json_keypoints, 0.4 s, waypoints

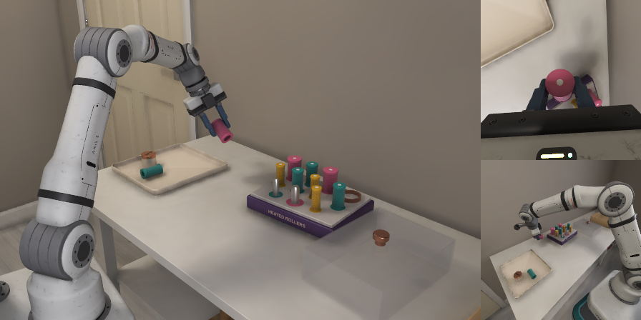R 605 300 164, 35 -22 -91, 92 -10 38, 38. Camera -99 -916 676, 49 77 -40, 84 -54 -1
{"arm": {"points": [563.1, 325.8, 273.5, 578.6, 302.6, 153.2, 632.2, 296.8, 175.3]}}

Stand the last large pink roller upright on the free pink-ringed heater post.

{"arm": {"points": [564.2, 178.7, 271.3, 600.0, 200.4, 155.8, 638.5, 168.5, 173.9]}}
